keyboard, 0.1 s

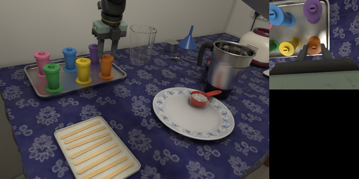R -68 303 695, -9 99 13, 81 0 59, 42. Base. Camera 400, 6 54 84, 99 -12 0

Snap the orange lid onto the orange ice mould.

-
